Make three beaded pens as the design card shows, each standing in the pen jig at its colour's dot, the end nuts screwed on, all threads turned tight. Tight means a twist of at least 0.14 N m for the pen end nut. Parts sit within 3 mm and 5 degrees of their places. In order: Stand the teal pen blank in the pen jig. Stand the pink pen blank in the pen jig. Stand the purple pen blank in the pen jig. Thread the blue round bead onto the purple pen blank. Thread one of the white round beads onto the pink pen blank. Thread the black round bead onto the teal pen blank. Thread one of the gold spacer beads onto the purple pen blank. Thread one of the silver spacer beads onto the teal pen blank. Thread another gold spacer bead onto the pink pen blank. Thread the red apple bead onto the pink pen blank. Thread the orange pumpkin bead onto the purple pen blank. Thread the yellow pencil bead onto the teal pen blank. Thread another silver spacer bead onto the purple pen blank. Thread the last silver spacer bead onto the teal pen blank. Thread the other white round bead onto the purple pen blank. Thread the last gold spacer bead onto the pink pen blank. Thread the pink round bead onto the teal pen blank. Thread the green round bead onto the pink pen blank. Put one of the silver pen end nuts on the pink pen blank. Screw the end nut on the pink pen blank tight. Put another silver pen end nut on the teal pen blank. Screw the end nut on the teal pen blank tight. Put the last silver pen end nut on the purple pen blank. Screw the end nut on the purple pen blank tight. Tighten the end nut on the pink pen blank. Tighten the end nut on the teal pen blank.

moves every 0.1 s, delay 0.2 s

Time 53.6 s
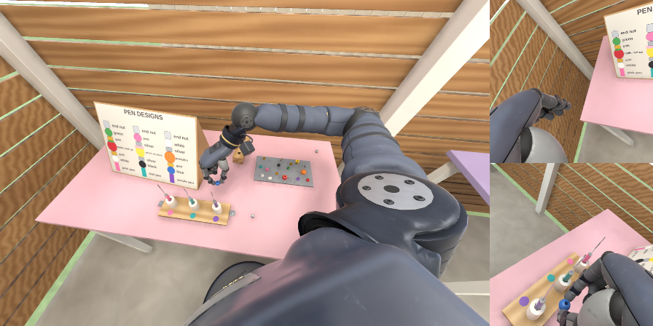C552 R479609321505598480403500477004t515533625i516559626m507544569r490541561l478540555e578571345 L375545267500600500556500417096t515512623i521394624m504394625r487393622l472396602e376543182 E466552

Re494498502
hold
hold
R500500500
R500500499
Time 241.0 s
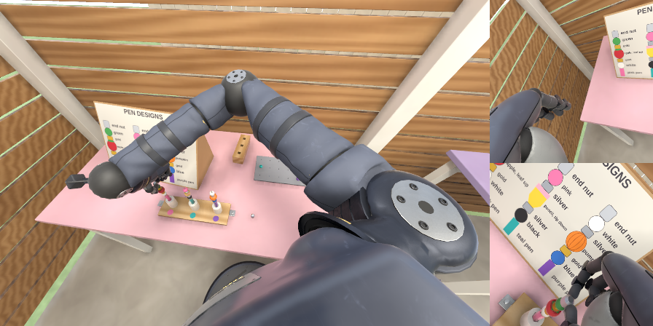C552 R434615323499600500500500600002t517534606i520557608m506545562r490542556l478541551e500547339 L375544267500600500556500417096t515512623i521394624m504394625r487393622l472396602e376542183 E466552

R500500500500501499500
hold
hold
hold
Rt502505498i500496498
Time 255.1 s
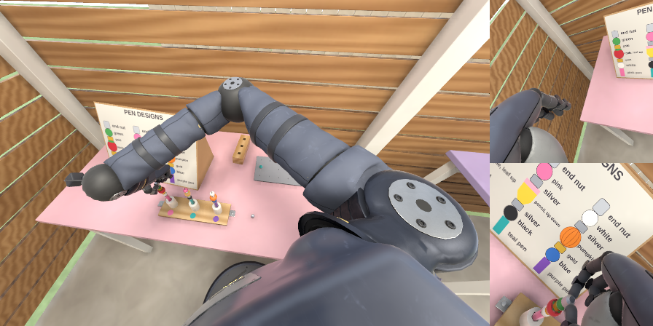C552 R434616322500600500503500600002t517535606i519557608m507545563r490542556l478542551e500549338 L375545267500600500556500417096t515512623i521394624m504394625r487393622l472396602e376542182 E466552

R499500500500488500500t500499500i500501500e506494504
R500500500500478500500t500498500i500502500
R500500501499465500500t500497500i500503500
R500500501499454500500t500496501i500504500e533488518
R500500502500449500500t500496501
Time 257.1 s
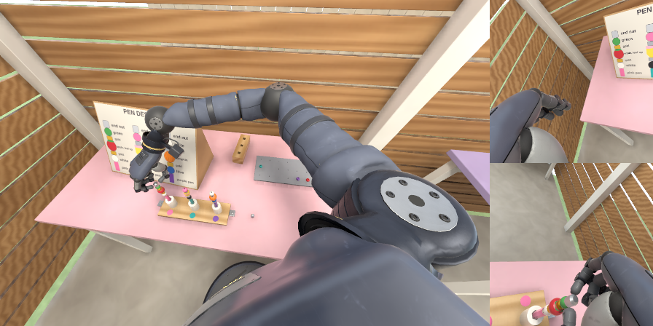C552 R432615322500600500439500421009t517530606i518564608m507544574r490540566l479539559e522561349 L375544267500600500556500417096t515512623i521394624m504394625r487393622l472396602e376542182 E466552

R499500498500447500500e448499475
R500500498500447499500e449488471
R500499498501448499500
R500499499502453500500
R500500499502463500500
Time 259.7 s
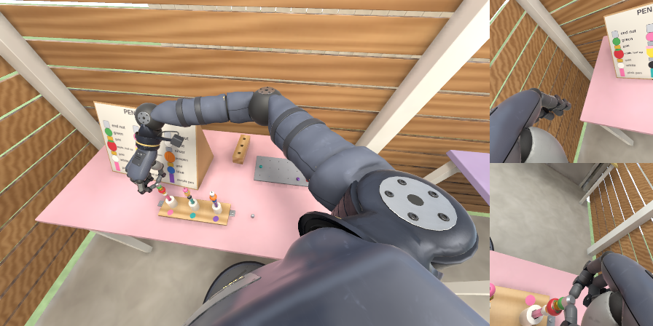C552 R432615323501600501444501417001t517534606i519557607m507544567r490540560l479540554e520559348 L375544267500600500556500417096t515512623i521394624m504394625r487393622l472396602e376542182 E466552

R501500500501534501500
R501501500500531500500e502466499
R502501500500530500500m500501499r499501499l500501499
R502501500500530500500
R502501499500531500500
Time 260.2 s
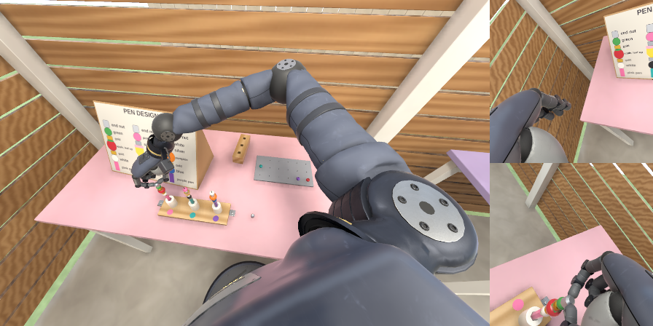C552 R432615323500600500402500479001t517534606i520557608m507544563r490541557l478541552e528541351 L375544267500600500556500417096t515512623i521394624m504394625r487393622l472396602e376542182 E466552

R502501500500532500500r500502499
R501501500500538500500
R501501500500547499500e476509494
R501501499500552499500
R501501499501553499500e460506485
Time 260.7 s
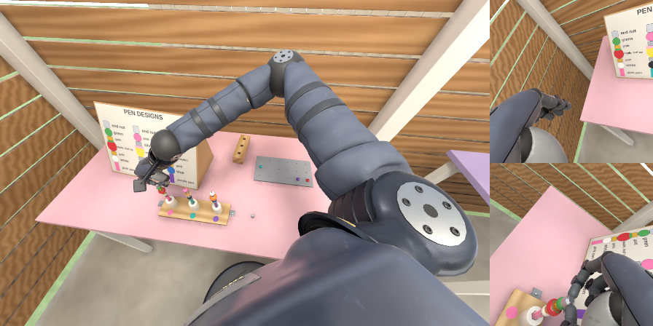C552 R433615323500600500405500532002t517534606i520557608m507545563r490542556l478542551e525541350 L375545267500600500556500417096t515512623i521394624m504394625r487393622l472396602e376542182 E466552

R501501498501552499500
R501500498501551499500
R501500498500544499500e466511481
R501500498500534499500
R501500499500521499500
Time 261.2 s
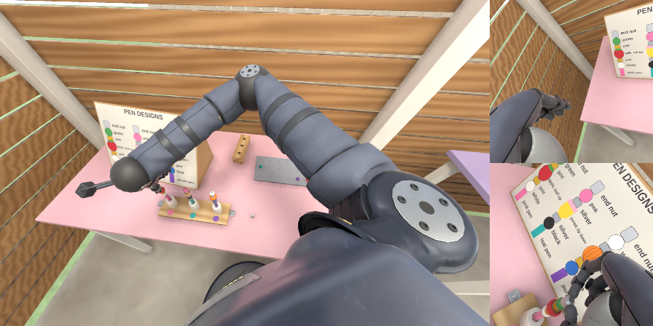C552 R434615323499600500478500598001t517534606i520557608m507545563r490543556l478542551e504547341 L375545267500600500556500417096t515512623i521394624m504394625r487393622l472396602e376542182 E466552

R501500499500509499500
hold
hold
Ri500492495
R499500499499498500500t501504498i500496498
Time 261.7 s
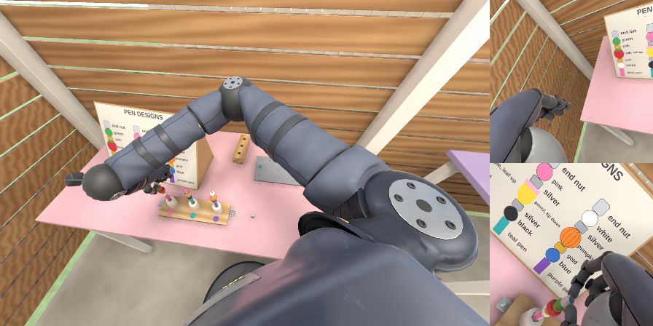C552 R434616323500600501503499600001t517534606i520557608m507545563r490543556l478542551e500549338 L375545267500600500556500417096t515512623i521394624m504394625r487393622l472396602e376542182 E466552

R499500499499488500500t500499500i501500500
R500500500500477500500t500498500i501502500
R500501502500465500500t500497500i501503500e525488515
R500501502500455500500t500496501i500504500
R500500501500449500500t500496501e539489519
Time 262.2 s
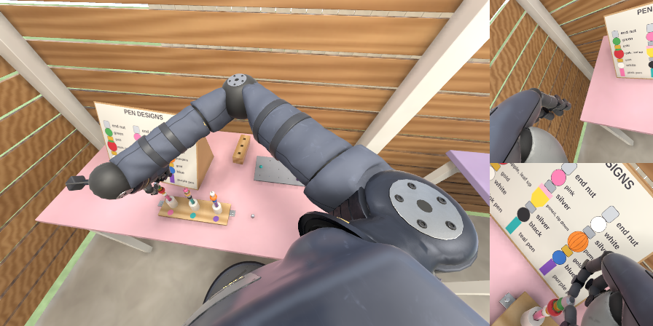C552 R434616322500600500486500599003t517533606i520558608m507545563r490543556l478542551e503548340 L375545267500600500556500417096t515512623i521394624m504394625r487393622l472396602e376542182 E466552

R500499501500448500500t500499500i499503500m500499503r500499502l500499501
R500499501500447500500i498502499m500499506r500498506l500500503e539492514
R499500500499448500500m500500507r500499504l500499503e531489509
R498499501499457500500m500500506r500497504l501498506e519484504
R498499501499465501500i499500500m499500506r500499505
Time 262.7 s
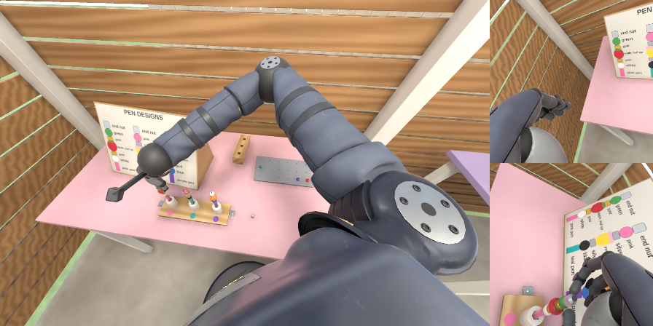C552 R433616323501600501409501541009t517530606i519563608m507544567r490541559l478541553e524541350 L375545267500600500556500417096t515512623i521394624m504394625r487393622l472396602e376542182 E466552

R499500500499469501500l500500503
R499500501500471500500l500500502
R498499501500472500500m500500501r500500502
R498500500500472501500e506532505
R499500500500471501500r500500501l501500501e505545505
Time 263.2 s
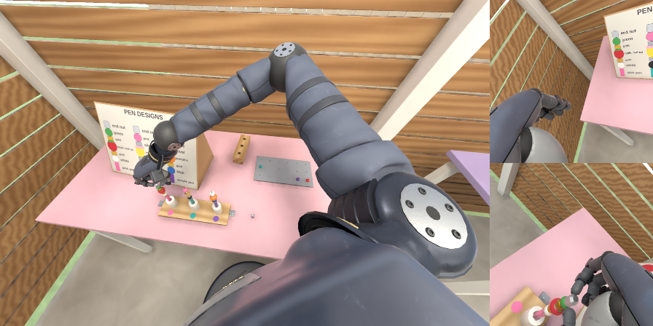C552 R433616323501600501401501485008t517530606i518564608m506543574r490540565l478540558e527537350 L375545267500600500556500417096t515512623i521394624m504394625r487393622l472396602e376542182 E466552

R500500500500466500500e496554499
R499500499500460500500
R499501498500455500500
R498500498500450500500
R498500498500448499500
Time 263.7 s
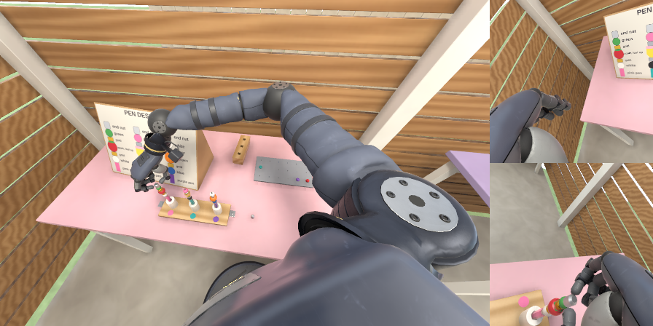C552 R432617323500600500432500426008t517530606i518564608m506543574r490540566l479539559e522561348 L375546267500600500556500417096t515512623i521394624m504394625r487393622l472396602e376543182 E466552

R499500498500447499500
R500500498501447500500e449492472
R500500498501448500500
R500499499501454500500
R500498499502463499500e471490475
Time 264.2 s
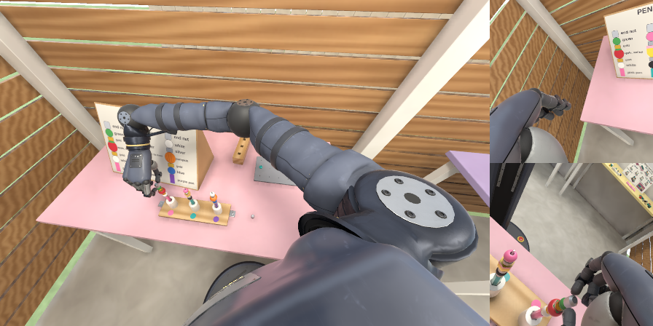C552 R432616321499600499521499402008t517530606i518564608m506543574r490540566l479539559e497561335 L375545267500600500556500417096t515512623i521394624m504394625r487393622l472396602e376543182 E466552

R500499500502475499500
R500499501501488500500
R501500501501497500500
hold
hold
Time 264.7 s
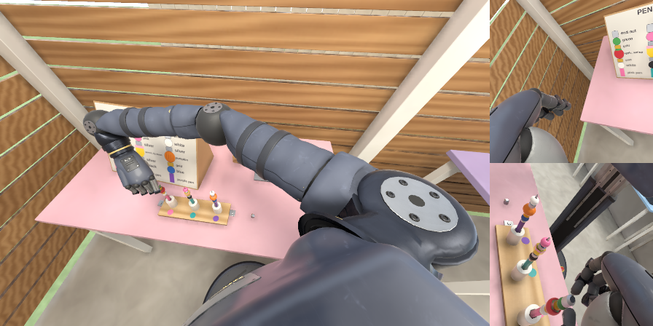C552 R432615321500600499564499423008t517530606i518564608m506543574r490540566l479539559e489558328 L375544267500600500556500417096t515512623i521394624m504394625r487393622l472396602e376542183 E466552

hold
Rt500503500i500497500
Rt500505500i500495500
R500500500
Ri500495500
Rt501500499i501497499
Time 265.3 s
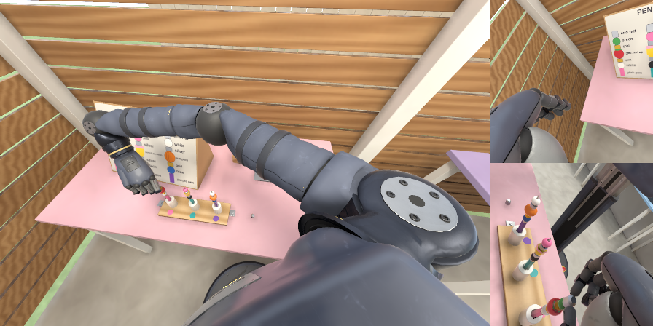C552 R431615321500600500564500423003t517534607i518560608m506543574r490540566l479539559e488558328 L375544267500600500556500417096t515512623i521394624m504394625r487393622l472396602e376542182 E466552

Rt501509495i502489494m500500498r500501498l500500498
Rt503517489i504483488m500500497r500500497
R500500500t502520487i504481487m500500497l500500497
Rt503521487i505480486m500500497r500500497
Rt503522486i505479485m500500497r500500497l501501498
Ri505478485m500500497r500500497l501501498
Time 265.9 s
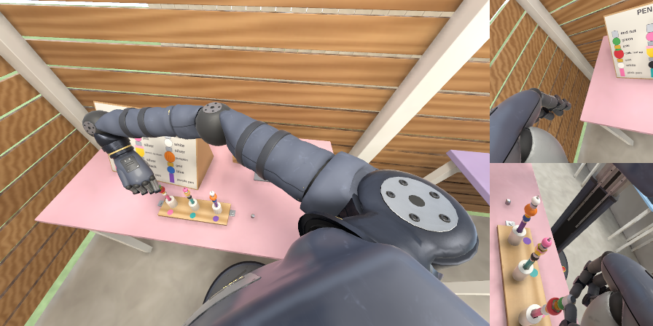C552 R431615321500600500564500423001t518535605i518558607m506543571r490540563l479540557e488558328 L375544267500600500556500417096t515512623i521394624m504394625r487393622l472396602e376542182 E466552

R500500501500507500500t502522485i505478484m500500497r500500497l501501498
R500500502500515500500m500500497l500500498
R500500502500524501500t503523484i506477483m500500497r500501497l500500498
R500500502500531501500m500500497l500500498
R501500503500538500500e534501526
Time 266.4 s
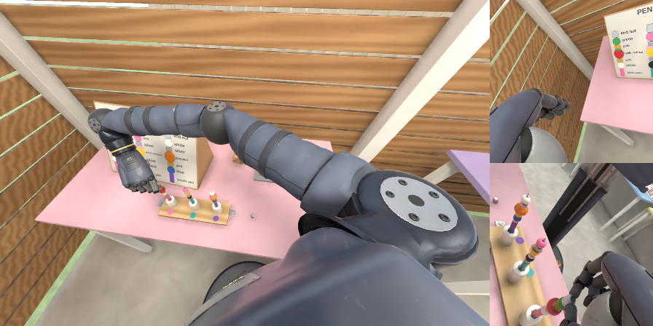C552 R431615321500600500547500412000t518536606i518558608m506543566r490540559l479540554e492559332 L375544267500600500556500417096t515512623i521394624m504394625r487393622l472396602e376542183 E466552

R501500503500543500500m500501498r499501498l500501498
R501500503500546501500
R501500502500547501500
R502500502500547501500m500501500r500502499e544496521
R502500502500546500500
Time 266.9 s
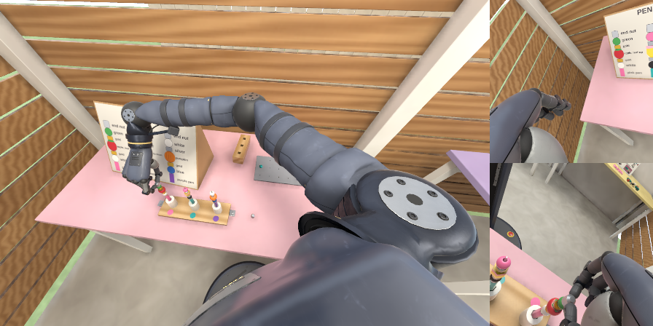C552 R432615322500600500471500404000t518536606i518558608m506544563r490541556l478542551e513561345 L375544267500600500556500417096t515512623i521394624m504394625r487393622l472396602e376542182 E466552

R502501502500545500500
R502501501501545501500e527474510
R502501501501540501500
R503501501500534500500e508466502
R502501500500531500500
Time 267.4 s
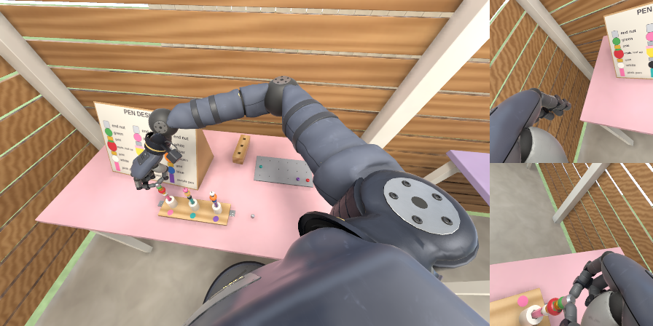C552 R432615323500600500411500455001t518536606i518558608m506545563r490543556l478542551e529551351 L375545267500600500556500417096t515512623i521394624m504394625r487393622l472396602e376542182 E466552

R502501499500530500500e496472497
R503501499500530500500
R503501499500531499500
R502501499501536499500
R501501499501542499500
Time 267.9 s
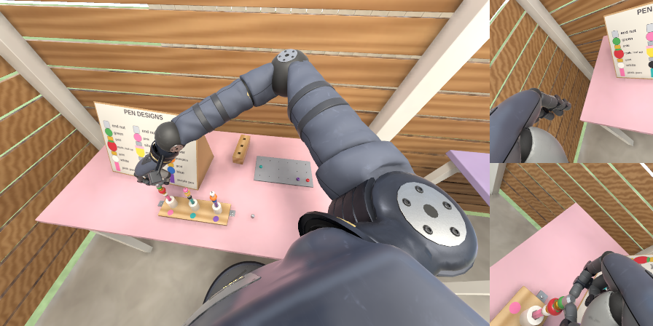C552 R433616323500600499400500504001t518536606i518558608m506545563r490543556l478542551e529541351 L375545267500600500556500417096t515512623i521394624m504394625r487393622l472396602e376542182 E466552

R501501499501545500500e474508493
R501501498501546500500
R500501498501547499500e461504485
R500500498500547499500
R500500498500544499500
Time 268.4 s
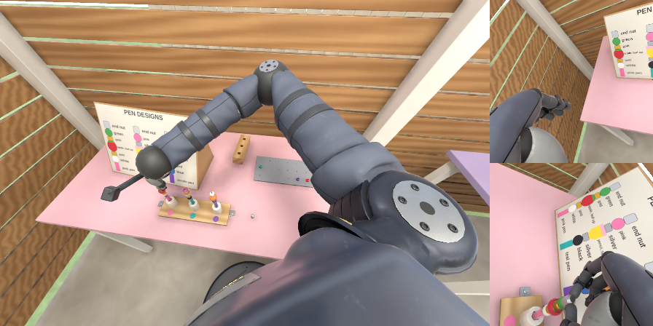C552 R434616323499600500438500579001t518536606i518558608m506545563r490543556l478542551e515545347 L375545267500600500556500417096t515512623i521394624m504394625r487393622l472396602e376542182 E466552

R500500498500539499500
R500500498500531498500e475508485
R500500498500524498500
R500500499500515499500
hold
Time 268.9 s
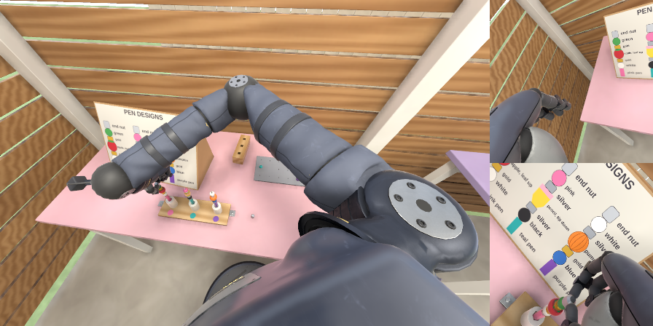C552 R434616322499600500498500600001t516536606i518558608m506545563r490543556l478542551e501550339 L375545267500600500556500417096t515512623i521394624m504394625r487393622l472396602e376543182 E466552

R500500500500501499500
hold
Rt504521486i505478484
Rt502510495i502489494
R500501500500499500500t500499500i500500501
R500501500500491500500t500498500i500502500
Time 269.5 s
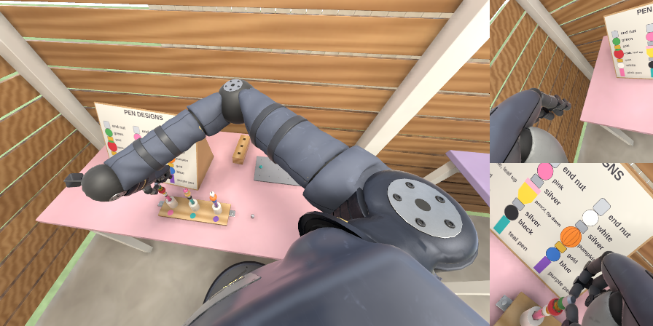C552 R434616322500600500503500600001t516536606i518558608m506545563r490543556l478542551e500551338 L375545267500600500556500417096t515512623i521394624m504394625r487393622l472396602e376543182 E466552

R500501500500480500500t500497500i499503500
R500500501500467500500t500496501i499504499e521488513
R499500502500455500500t501495500i499505499m500499504r500499502l500499502
R500500502499448500500t502497500i500503500m500498507r500498506l500498505
R500500502499446500500i500501500m500498508r500499504l500499504e544490519
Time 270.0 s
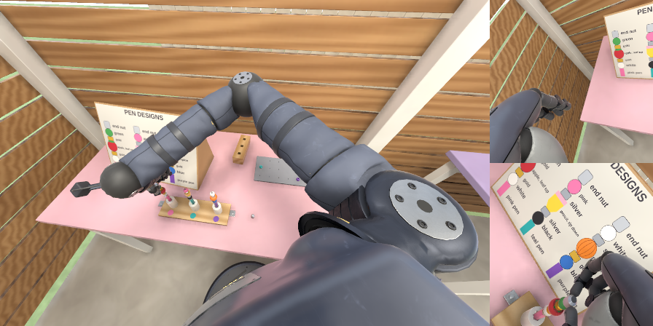C552 R433616322500600500458500591008t516531607i518563608m506545564r490543556l478541551e509547344 L375545267500600500556500417096t515512623i521394624m504394625r487393622l472396602e376543182 E466552

R499499501500446500500t501501500m500500506r500497504
R499499500500447500500m500500504r500498504l501498503e533488510
R499499501499453500500l501498503e520482504
R498499501499463501500m500500502
R498499501499469501500r500500502l500500502
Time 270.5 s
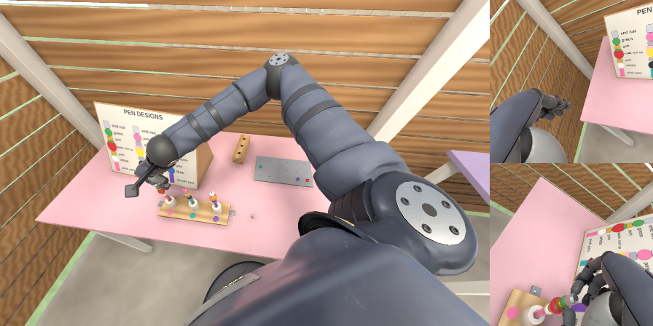C552 R433616323501600501402501518008t517530606i518564608m506543573r490539563l479538557e526540350 L375545267500600500556500417096t515512623i521394624m504394625r487393622l472396602e376542182 E466552

R499500501499471500500r500501501
R498499501500472501500r500501501
R498499500500471501500r500501501l500501501e503532504
R499500500500471500500e503544504
R500500500500469500500e498547500
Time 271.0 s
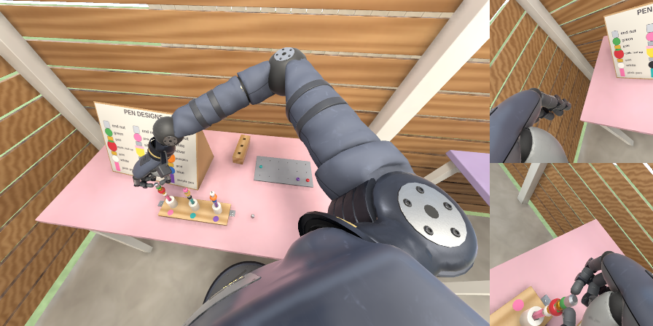C552 R432616323500600501407500464008t517531606i518564608m506543574r490540565l478538559e528544351 L375545267500600500556500417096t515512623i521394624m504394625r487393622l472396602e376542182 E466552

R499500499500462500500e487544494
R499500498500454500500
R498501498500449500500
R498501498500446500500
R499500498500445499500e447498473
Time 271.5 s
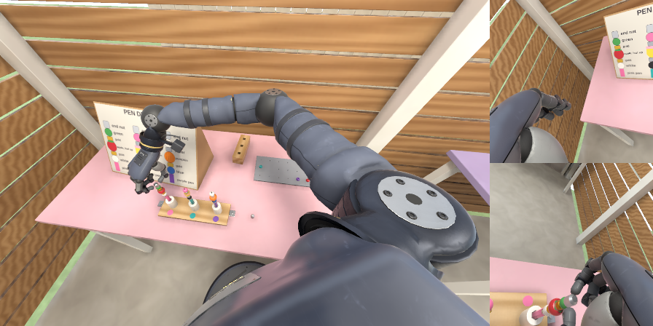C552 R432616322500600500455500411008t517531606i518564608m506543574r490540566l478539560e517563347 L375545267500600500556500417096t515512623i521394624m504394625r487393622l472396602e376542182 E466552

R499500498501445499500e446488469
R500499498502445500500
R500499498501446500500
R500499499501455499500e464490468
R501500500502466499500
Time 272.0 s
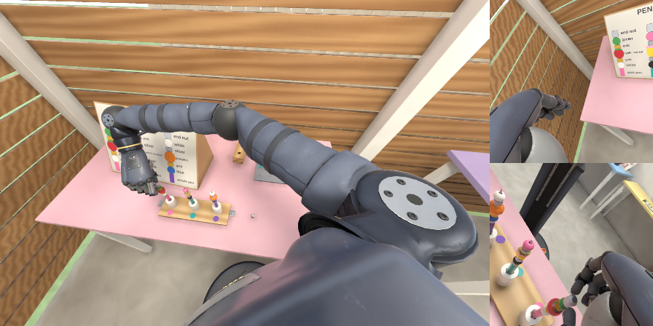C552 R432616321499600499543499410008t517531606i518564608m506543574r490540566l478539560e496561335 L375545267500600500556500417096t515512623i521394624m504394625r487393622l472396602e376542182 E466552

R501499501502480500500
R501500501501492500500
hold
hold
R500500499501500500500t500502500i500497500
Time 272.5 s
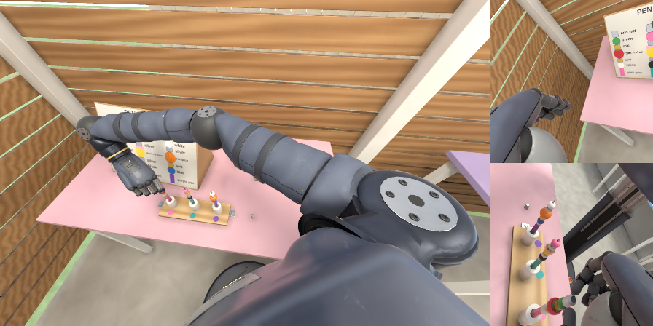C552 R432616321500600499577500436008t517531606i518564608m506543574r490540566l478539560e486559325 L375545267500600500556500417096t515512623i521394624m504394625r487393622l472396602e376543182 E466552

Rt500505500i500495500
Ri500495500
R501499500500501500500i501494500
R501499501500507500500t500499500i500499499
R500500501500515500500t501504496i502493495m500500499r500500499l501500499
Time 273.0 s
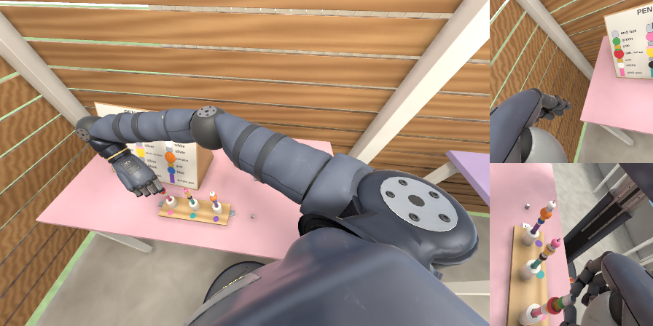C552 R432616321500600500577500436002t517534607i518560609m506543574r490540566l478539560e486558325 L375545267500600500556500417096t515512623i521394624m504394625r487393622l472396602e376543182 E466552

R500501502500524500500t502510493i503489492m500500497r500500497l501500497
R500500502500531500500t502513492i503487492
R501499503500537500500t502514492i502487492m500500497r500500497e528503525
R501500503500541501500t503516491i501484491m500500497r500500497l501500497
R501500503500544501500t504518489i502482489m500500497
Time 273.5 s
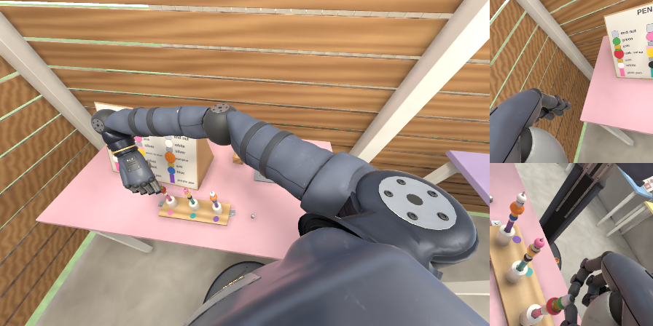C552 R432616321500600500539500408000t516535605i520558607m506543571r490540563l479539557e495560333 L375545267500600500556500417096t515512623i521394624m504394625r487393622l472396602e376543182 E466552

R501500502499544501500t505520487i504481487m500500497r500500497e544502527
R501500502499544501500t505522486i504480486m500500497r500500497l500500498
R502500502500545500500t506524484i505477484m500500497l500500498
R502500502500545500500m500500497r500501497l500501498
R502501502500544501500e537489514
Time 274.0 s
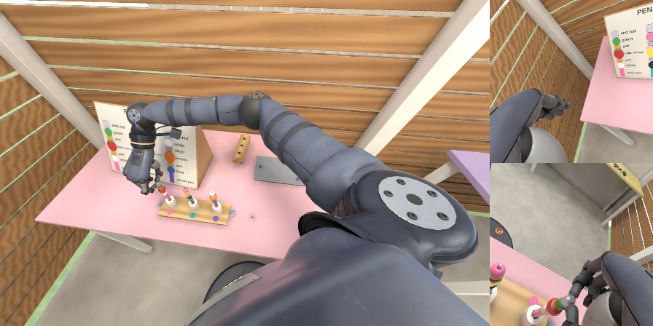C552 R432615322500600500468501405000t515535606i519558607m506543567r490540559l479539554e512561344 L375544267500600500556500417096t515512623i521394624m504394625r487393622l472396602e376542182 E466552

R502501502500542501500m500501498l500501499
R503501501500541501500
R502501501500538501500t507524482r499501499l500501499
R502501500500535501500e507473502
R502501500500529500500
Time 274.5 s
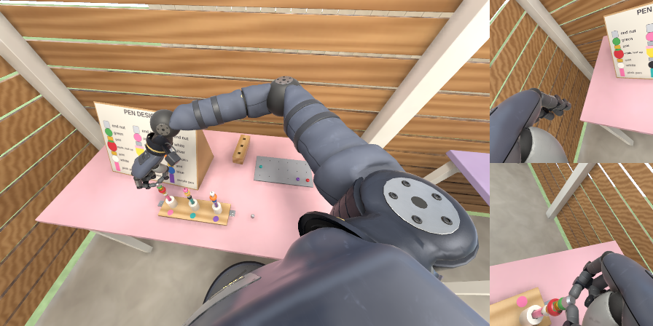C552 R432615323500600500408500462000t514535606i518557608m506544563r490541557l479541552e530552352 L375545267500600500556500417096t515512623i521394624m504394625r487393622l472396602e376542182 E466552

R502501500500522500500m500501499r500502499
R501501500501513500500
hold
R501501500
hold
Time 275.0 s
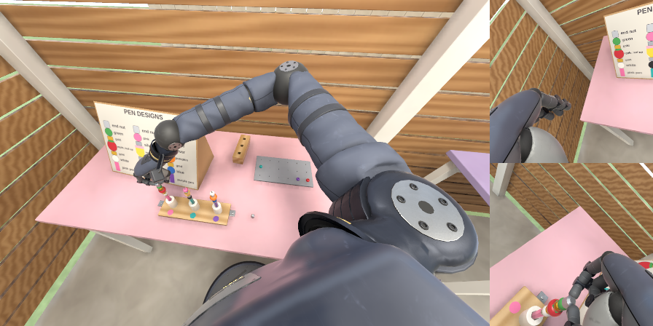C552 R433615323500600500400500494000t514536606i518557608m506545563r490543556l478541551e530547352 L375545267500600500556500417096t515512623i521394624m504394625r487393622l472396602e376542182 E466552

hold
R501501500500505500500
R501501500500511500500
R502501500500517499500
R502501499500522499500t509524482i505478484
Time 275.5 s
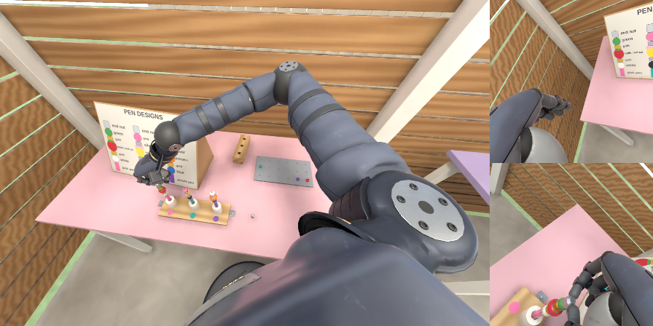C552 R433615323500600500400500499000t514536606i518557608m506545562r490543556l478541551e530547352 L375545267500600500556500417096t515512623i521394624m504394625r487393622l472396602e376542182 E466552

R501501499500521500500
R501501499500517501500
R501501500500510500500e496501499
hold
hold
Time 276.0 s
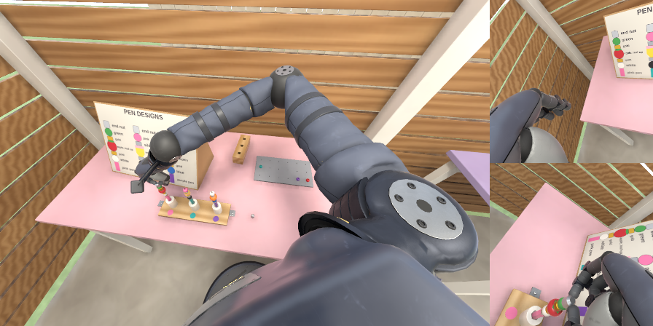C552 R433615323499600500405500530000t514536606i519557608m506545562r490543556l478541551e528549351 L375545267500600500556500417096t515512623i521394624m504394625r487393622l472396602e376542182 E466552

R500501499500501500500t510524482
hold
hold
R501501499500507500500
R501501499500514500500
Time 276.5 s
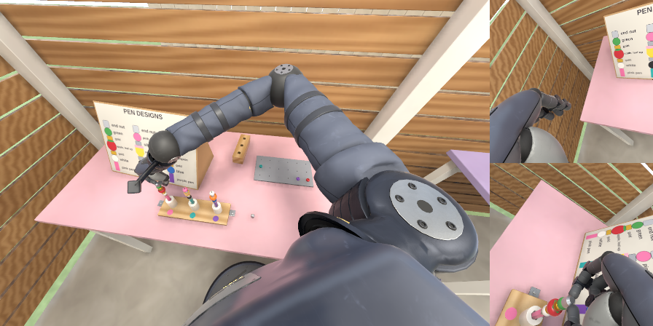C552 R433615323500600500405500532000t514536606i519557608m506545562r490543556l478541551e528548351 L375544267500600500556500417096t515512623i521394624m504394625r487393622l472396602e376542182 E466552

R500501498500517500500
R500501498500516500500
R500500498500510500500t510526481i506477483
Rt504519487i504481486
R499500496501501500500
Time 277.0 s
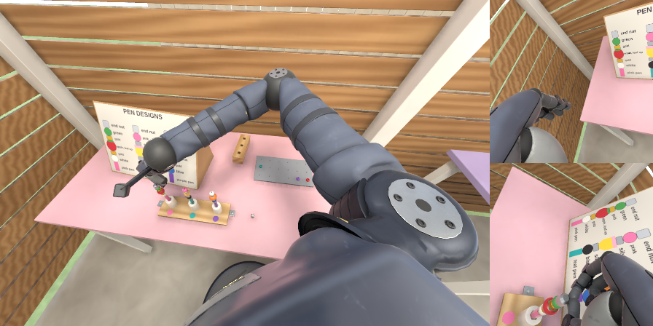C552 R434615324500600500415500553000t517542603i520551605m506545562r490543556l478541551e524550350 L375544267500600500556500417096t515512623i521394624m504394625r487393622l472396602e376542182 E466552

Rt504520487
Rt505520486i505479485
R499500499500500500500i505479484
Rt505521485
Rt505522484i505479483
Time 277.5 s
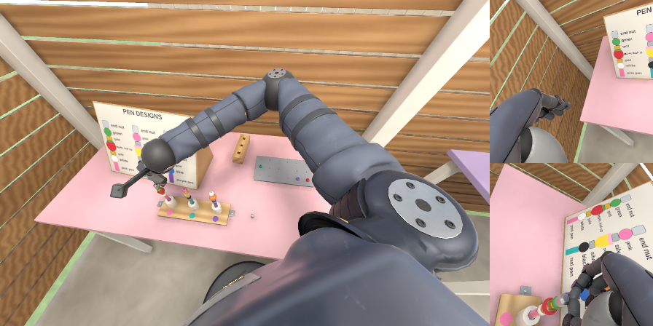C552 R434615324499600500417499556000t517542605i519551607m506545562r490543556l478541551e524550350 L375544267500600500556500417096t515512623i521394624m504394625r487393622l472396602e376542182 E466552

Ri505479482
R500500500i505478482
Rt505522483
hold
Ri506479481
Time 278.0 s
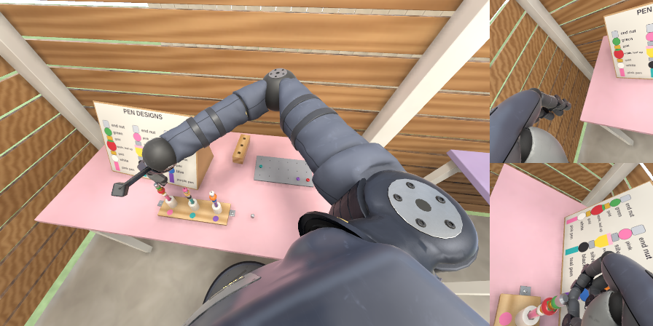C552 R434615325499600500417499556000t517542605i519550607m506545562r490543556l478541551e524550350 L375544267500600500556500417096t515512623i521394624m504394625r487393622l472396602e376542183 E466552

R500500500t505521482i506480481
hold
Rt505520482i506481481
hold
Rt505519482i506482482
R500500498t504517484i505485484m500500501r500500501
R499500494500499499500t502506492i503496493m500500503r500498504l501499503
R498500493500493499500t500490500i500512501m500497507r500497508
R497500492499483500500t499483503i498518503m500498509r500498505l501498507
R496498490499473501500i494519505m500499508r500499503
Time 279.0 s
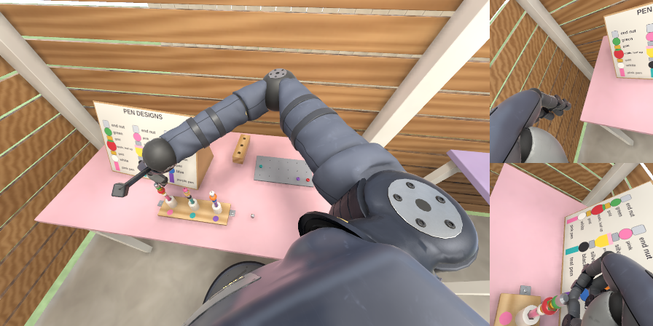C552 R434615325501600501416500555000t518542603i523552605m506545564r490542558l479541553e524550350 L375544267500600500556500417096t515512623i521394624m504394625r487393622l472396602e376542182 E466552

R497498494500465500500t500491502i495514503m500501505r500500502e511488502
R498499500500462499500t500499500i498502500l500500502e510481502 L499500498
R499500503500463500500i499497499r500500502 L500500502
R499500503500466501500t500502499m500500501r500500502
R499499502500468501500t500502500i500497500r500500502
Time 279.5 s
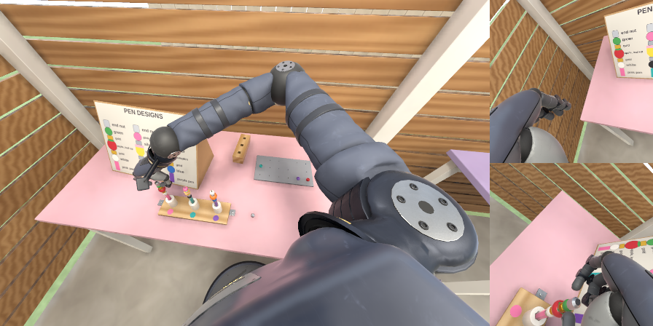C552 R433615322501600500400501502015t517526606i518570608m506544574r490540564l479539559e529545352 L375544267500600500556500417096t515512623i521394624m504394625r487393622l472396602e376542183 E466552

R498498500500467501500i500498500e498525500
R498499499500464500500i500498500e495542498
R499501499499462500500t500501500e488545494
R500501499499465500500t500501501
R499500499500470500500t501501501i500499500
